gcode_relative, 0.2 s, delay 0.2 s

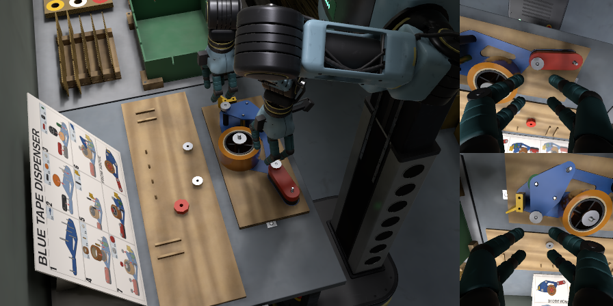R 329 -150 150, 8 1 -100, -10 99 0, 32, tips 18 -24 131, 19 24 131, -19 24 131, -19 -24 131. L 257 44 125, 8 2 -100, -21 98 0, 33, tips 18 24 131, 19 -24 131, -19 -24 131, -19 24 131. Base. Camera 525 728 1063, -15 -59 -79, -97 26 -1

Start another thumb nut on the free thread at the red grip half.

T1 G91 G1 X0.0 Y0.0 Z0.0 A0.0 B0.0 C0.0 S32.3
T2 G91 G1 X28.3 Y-3.8 Z-9.9 A-0.4 B0.0 C17.6 S37.5
